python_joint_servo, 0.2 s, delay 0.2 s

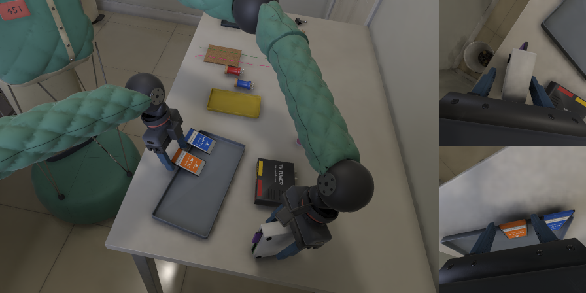R joints 93 27 -104 120 -114 72 -105, 653 64 27, 30 14 -94, -40 92 1, 70. L joints 90 18 -96 55 113 -85 90, 990 55 76, -19 -28 -94, -83 56 0, 64. Torso joints 572. Camera 1036 -242 686, -38 49 -78, 72 69 8
right.servo_j([1.621, 0.467, -1.813, 2.093, -1.985, 1.249, -1.832])
right.gripper.move(0.070)
left.servo_j([1.574, 0.322, -1.670, 0.959, 1.974, -1.477, 1.575])
left.gripper.move(0.064)
torso.move(0.572)

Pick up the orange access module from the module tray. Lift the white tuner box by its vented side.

left.servo_j([1.576, 0.325, -1.669, 0.966, 1.973, -1.477, 1.580])
